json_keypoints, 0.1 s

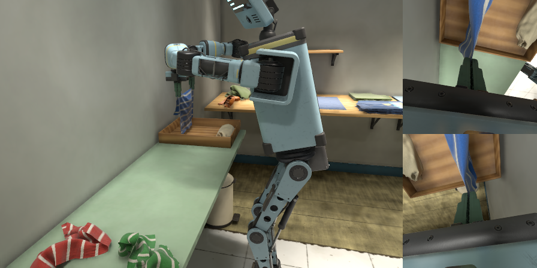R 506 -323 261, 0 0 -100, 100 -1 0, 2. L 507 -90 264, 0 1 -100, -100 1 0, 2. Base. Camera -32 1307 548, 27 -91 -32, -96 -28 -3
{"right": {"points": [506.5, -322.3, 381.4, 495.2, -322.6, 261.4, 517.3, -322.7, 261.4]}, "left": {"points": [507.4, -90.4, 383.7, 495.8, -89.6, 263.7, 517.9, -89.8, 263.6]}, "base": [0.0, 0.0, 0.000]}

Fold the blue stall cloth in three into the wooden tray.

{"right": {"points": [508.0, -322.5, 380.3, 497.3, -322.8, 260.3, 518.7, -322.9, 260.3]}, "left": {"points": [509.5, -90.6, 382.4, 499.2, -89.8, 262.4, 519.2, -89.9, 262.4]}, "base": [0.0, 0.1, 0.000]}
